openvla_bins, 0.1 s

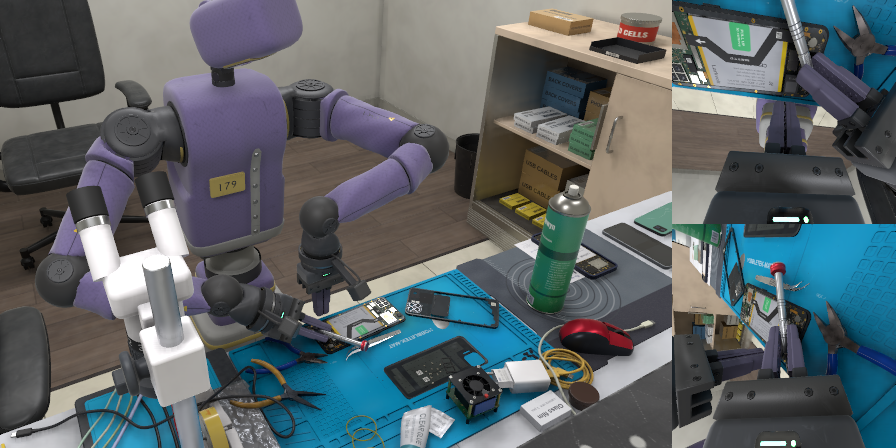R -24 176 928, 84 38 40, -32 92 -21, 7. L -25 140 963, 0 85 53, -86 27 -44, 1. Camera 666, 1 -85 -53

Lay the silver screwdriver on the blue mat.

124 124 124 128 128 128 0 128 128 128 128 128 128 0
